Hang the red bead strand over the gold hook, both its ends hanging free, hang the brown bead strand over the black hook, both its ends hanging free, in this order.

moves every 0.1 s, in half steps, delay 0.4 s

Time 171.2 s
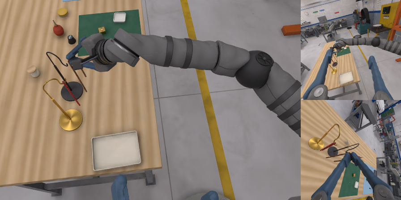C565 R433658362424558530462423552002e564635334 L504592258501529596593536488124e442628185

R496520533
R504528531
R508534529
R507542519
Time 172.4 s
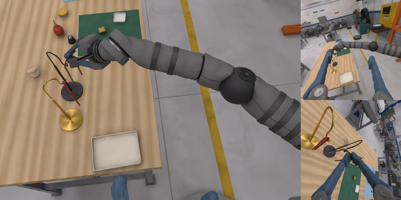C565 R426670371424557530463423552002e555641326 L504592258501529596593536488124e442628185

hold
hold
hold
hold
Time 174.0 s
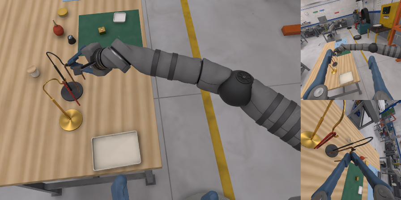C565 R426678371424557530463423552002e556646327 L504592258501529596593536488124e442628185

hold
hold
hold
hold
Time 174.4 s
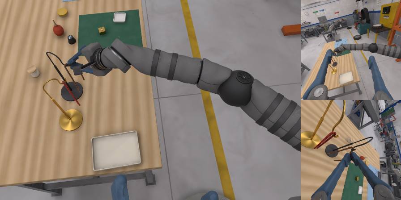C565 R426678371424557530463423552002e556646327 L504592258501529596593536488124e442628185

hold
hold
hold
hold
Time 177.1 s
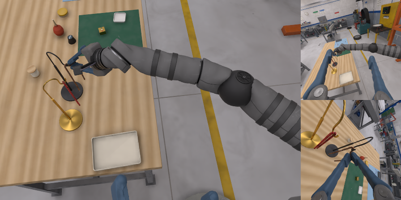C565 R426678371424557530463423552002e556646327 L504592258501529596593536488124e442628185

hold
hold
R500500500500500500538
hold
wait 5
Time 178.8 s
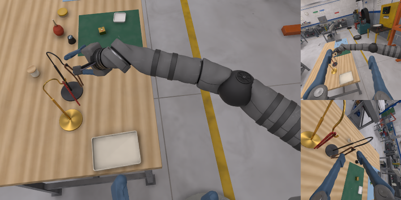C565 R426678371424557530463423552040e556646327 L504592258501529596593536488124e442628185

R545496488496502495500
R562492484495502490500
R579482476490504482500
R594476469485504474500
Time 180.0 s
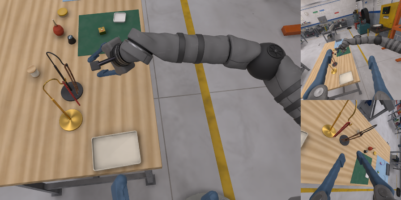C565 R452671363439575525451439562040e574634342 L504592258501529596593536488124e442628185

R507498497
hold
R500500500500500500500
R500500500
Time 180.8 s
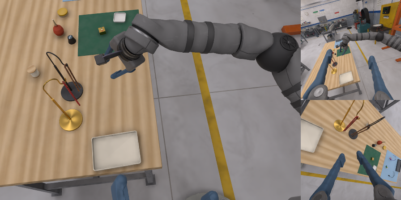C565 R463668359451585519445453569040e577626342 L504592258501529596593536488124e442628185

hold
hold
hold
hold
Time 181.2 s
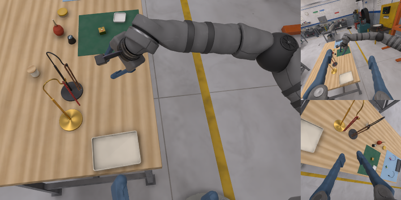C565 R463668359451585520445452568040e577626342 L504592258501529596593536488124e442628185

hold
hold
hold
hold
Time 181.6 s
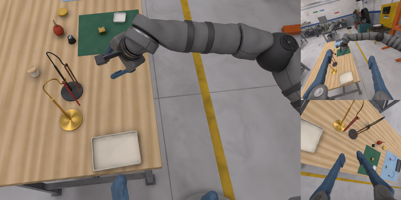C565 R463668359451585520445452568040e577626342 L504592258501529596593536488124e442628185

hold
hold
hold
hold
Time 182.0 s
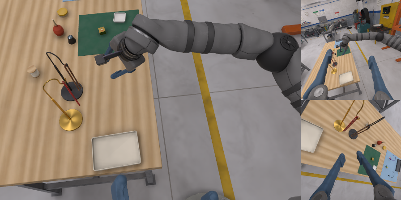C565 R463668359451585520445452568040e577626342 L504592258501529596593536488124e442628185

hold
hold
hold
hold
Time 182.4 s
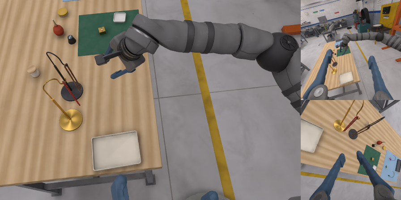C565 R463668359451585520445452568040e577626342 L504592258501529596593536488124e442628185

done
